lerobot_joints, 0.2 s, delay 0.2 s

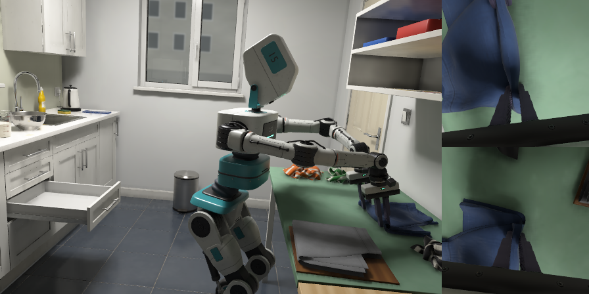R joints 86 6 -91 47 -97 72 -71, 659 -44 820, 24 11 -96, -88 -39 -26, 16. L joints 93 21 -102 79 79 -77 -6, 585 124 821, 25 10 -96, -88 -38 -27, 16. Torso joints 285. Base. Camera 603 -1514 1353, -41 89 -20, 90 43 7
{"right_j1.pos": 86.1, "right_j2.pos": 6.1, "right_j3.pos": -90.7, "right_j4.pos": 47.4, "right_j5.pos": -96.9, "right_j6.pos": 72.1, "right_j7.pos": -71.3, "right_grip.pos": 12, "left_j1.pos": 93.2, "left_j2.pos": 21.4, "left_j3.pos": -102.1, "left_j4.pos": 79.4, "left_j5.pos": 79.4, "left_j6.pos": -77.3, "left_j7.pos": -6.3, "left_grip.pos": 12, "t1.pos": 284.6, "forward.pos": 0.0, "left.pos": 0.0, "turn_left.pos": 0.0}

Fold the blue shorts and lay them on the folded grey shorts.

{"right_j1.pos": 85.6, "right_j2.pos": 6.6, "right_j3.pos": -90.8, "right_j4.pos": 48.1, "right_j5.pos": -97.9, "right_j6.pos": 69.8, "right_j7.pos": -70.9, "right_grip.pos": 5, "left_j1.pos": 93.0, "left_j2.pos": 21.2, "left_j3.pos": -102.9, "left_j4.pos": 79.8, "left_j5.pos": 77.5, "left_j6.pos": -76.7, "left_j7.pos": -5.3, "left_grip.pos": 5, "t1.pos": 284.1, "forward.pos": 0.0, "left.pos": -0.1, "turn_left.pos": 0.0}
